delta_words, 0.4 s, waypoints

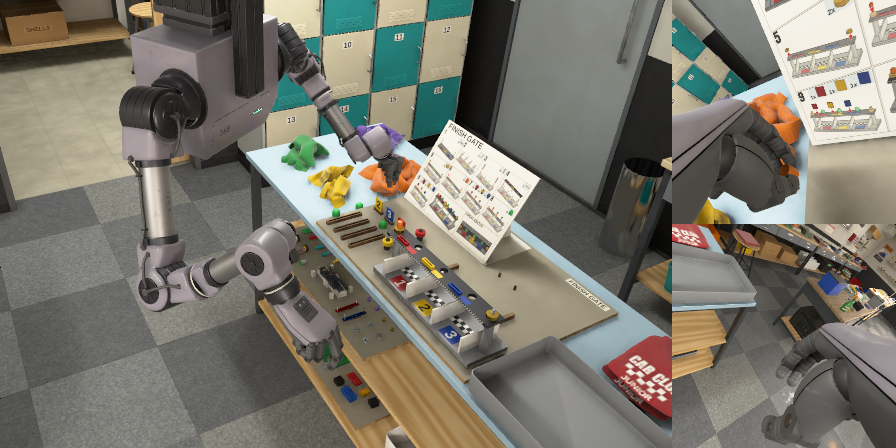R -1 879 854, 0 100 0, 87 0 -50, 43, tips 15 18 124, 23 76 125, 5 76 125, -11 40 65, -27 38 59. L 230 1108 1864, 0 100 0, -51 0 -86, 7, tips 15 -36 124, 21 -58 125, 5 -56 125, -12 -42 56, -28 -39 51. Base. Camera 1203, 2 57 82, 100 -4 0

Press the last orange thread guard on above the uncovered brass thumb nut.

R right 0 tipaway 0 open 1t500500500i500501500m500500500r500500500l500500500 L up 10 near 1 tipaway 0 close 7t502475489i499513495m500512494r500500500l500500500 B500500500
